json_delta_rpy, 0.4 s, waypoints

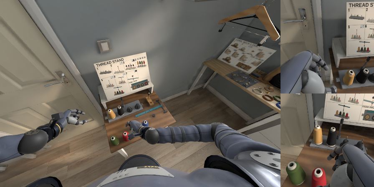R 332 53 128, -9 52 -85, 99 17 0, 46, tips 15 5 124, 15 88 125, 6 44 74, -10 41 66, -22 39 59. L 391 286 271, 28 -50 -82, -87 -50 1, 27, tips 15 -18 124, 15 -76 125, 6 -43 74, -10 -40 66, -21 -40 59. Base. Camera 126 -8 766, 63 -7 -77, -10 -99 0

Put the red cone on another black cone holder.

{"right": {"position": {"x": -2.9, "y": 17.8, "z": -28.7}, "rotation": {"roll": 0.5, "pitch": 0.0, "yaw": 0.0}, "grip": 0.37, "thumb": {"thumb_x": 0.0, "thumb_y": 8.3, "thumb_z": 0.0}, "index": {"index_x": 0.0, "index_y": -8.1, "index_z": 0.0}, "middle": {"middle_x": 0.0, "middle_y": 0.0, "middle_z": 0.1}, "ring": {"ring_x": 0.0, "ring_y": 0.0, "ring_z": 0.2}, "little": {"little_x": 0.3, "little_y": -0.1, "little_z": -0.6}}, "left": {"thumb": {"thumb_x": 0.1, "thumb_y": 0.3, "thumb_z": 0.0}, "index": {"index_x": 0.0, "index_y": 0.4, "index_z": 0.0}, "middle": {"middle_x": 0.0, "middle_y": 0.0, "middle_z": 0.1}, "ring": {"ring_x": -0.1, "ring_y": 0.0, "ring_z": -0.2}, "little": {"little_x": -0.6, "little_y": 0.0, "little_z": -0.5}}, "base": {"forward": 0.2, "left": 0.0, "turn_left": 0.0}}
